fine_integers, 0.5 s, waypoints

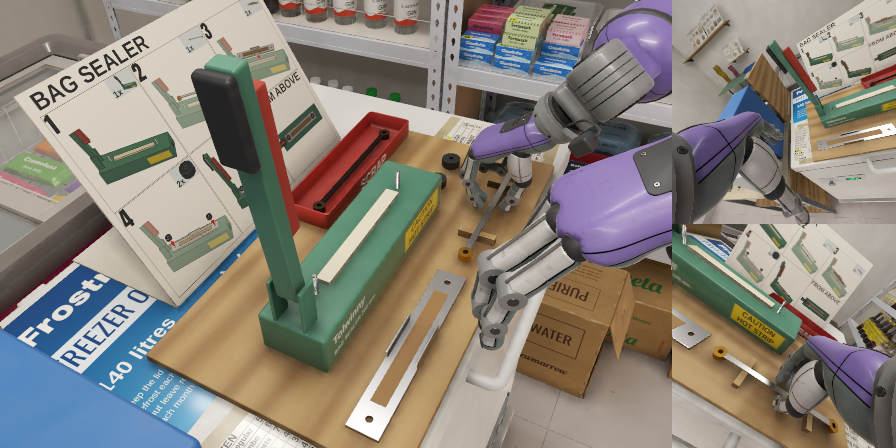R 489 -296 34, 0 0 -100, 93 -36 0, 18, tips 15 30 124, 23 63 125, 6 63 125, -10 40 66. L 482 105 274, 0 0 -100, -100 0 0, 96, tips 15 12 123, 21 -106 124, 4 -106 125, -13 -107 122. Camera 587 360 556, 14 -74 -66, -99 -14 -6
48948,-29617,3357,-25921,-17691,-29,1789,1466,3021,12407,2335,6313,12546,596,6308,12481,-979,3977,6562,48181,10478,27353,22224,-22196,-4,9600,1503,1201,12308,2109,-10568,12423,397,-10622,12529,-1254,-10689,12155

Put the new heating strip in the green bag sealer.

48951,-29607,3122,-25930,-17687,-41,941,1465,3410,12408,2335,5817,12546,594,5914,12481,-981,3976,6571,48177,10480,27354,22232,-22192,-2,9600,1503,1201,12308,2109,-10568,12423,397,-10622,12529,-1254,-10689,12155
